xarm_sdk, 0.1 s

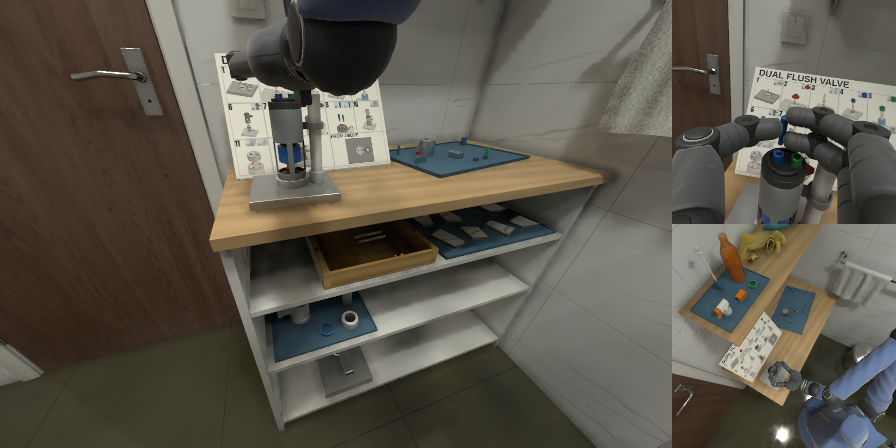R 549 241 222, 78 63 -1, 63 -77 6, 1, tips 0 -13 159, 15 11 160, -15 10 160. Base. Head 16 31. Camera 140 22 190, 83 23 -51, 27 -96 0
arm.set_servo_cartesian([549.2, 241.0, 222.1, 94.8, -86.3, 124.3])
arm.set_gripper_position(5)
arm.move_thumb(0.0, -13.1, 158.7)
arm.move_index(15.2, 10.8, 160.0)
arm.move_middle(-15.2, 10.0, 160.2)
base.move(0.0, 0.0, 0.0)
head.move(15.8, 30.6)

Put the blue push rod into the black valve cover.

arm.set_servo_cartesian([548.2, 240.4, 220.2, 99.0, -85.4, 120.1])
arm.set_gripper_position(0)
arm.move_thumb(0.0, -10.4, 157.1)
arm.move_index(15.2, 8.4, 158.8)
arm.move_middle(-15.2, 8.4, 159.2)
base.move(0.1, -0.1, 0.0)
